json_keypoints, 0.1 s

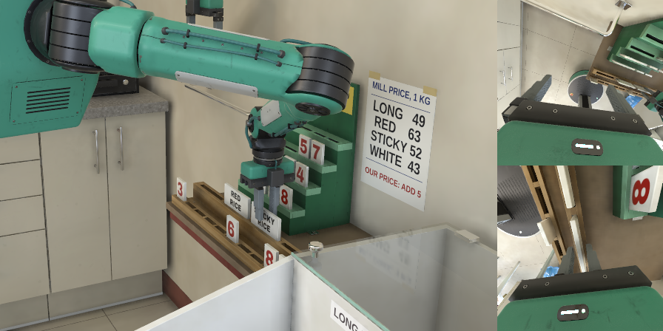R 491 -248 87, 0 -1 -100, 99 -17 0, 24. L 635 201 400, 0 0 -100, 0 -100 0, 110. Base. Camera -446 -1345 675, 60 74 -31, 78 -62 2
{"right": {"points": [491.6, -247.6, 207.4, 469.4, -244.6, 87.5, 512.8, -252.1, 87.3]}, "left": {"points": [635.7, 201.2, 520.0, 635.5, 136.3, 399.9, 635.3, 266.3, 400.0]}, "base": [0.0, 0.0, 0.000]}

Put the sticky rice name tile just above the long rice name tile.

{"right": {"points": [491.7, -247.6, 207.6, 478.3, -246.2, 87.6, 504.0, -250.6, 87.5]}, "left": {"points": [635.6, 201.2, 520.0, 635.6, 136.3, 399.9, 635.4, 266.3, 400.0]}, "base": [0.1, 0.1, 0.000]}
